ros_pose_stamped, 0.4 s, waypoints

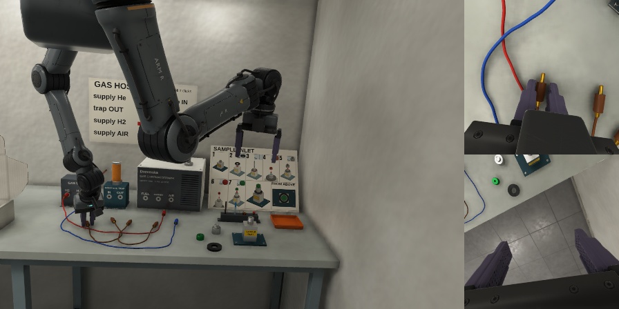R 461 -26 1170, 2 9 -100, 81 -59 -4, 94. L 33 430 818, -4 41 -91, 100 10 0, 19. Base. Camera -17 -841 1373, 43 88 -21, 90 -43 8
right_pose: {position: {x: 0.4614, y: -0.0263, z: 1.1698}, orientation: {x: -0.891, y: -0.451, z: -0.026, w: 0.035}}
right_gripper: {position: 0.0940}
left_pose: {position: {x: 0.0325, y: 0.4305, z: 0.8175}, orientation: {x: -0.656, y: -0.725, z: -0.141, w: 0.154}}
left_gripper: {position: 0.0194}
base: {forward: 0.0000, left: 0.0000, turn_left: 0.000}

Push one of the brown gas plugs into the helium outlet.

right_pose: {position: {x: 0.4612, y: -0.0264, z: 1.1696}, orientation: {x: -0.891, y: -0.451, z: -0.026, w: 0.035}}
left_pose: {position: {x: 0.0329, y: 0.4233, z: 0.8176}, orientation: {x: -0.656, y: -0.725, z: -0.140, w: 0.154}}
